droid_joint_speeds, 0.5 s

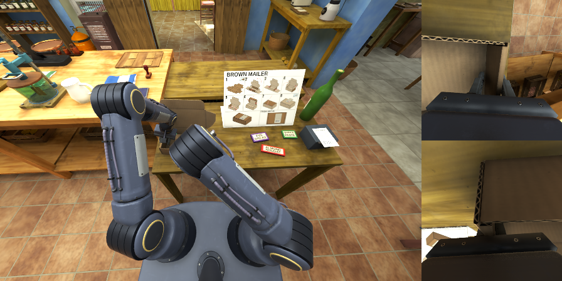R joints -64 74 -43 98 -24 4 69, 539 41 21, 62 -4 -79, 0 100 -5, 12. L joints -10 49 -19 92 -36 44 23, 511 293 22, 0 32 -95, 2 95 32, 34. Torso joints 585. Base. Head 2 54. Camera 42 3 704, 58 2 -81, 4 -100 0

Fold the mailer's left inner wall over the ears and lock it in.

[-0.02, 0.00, -0.01, 0.01, 0.00, 0.00, 0.00, 0.69, 0.22, -0.16, 0.19, -0.01, 0.18, 0.02, -0.27, 0.69, 0.001, 0.000, 0.000, 0.000, 0.00, 0.00]
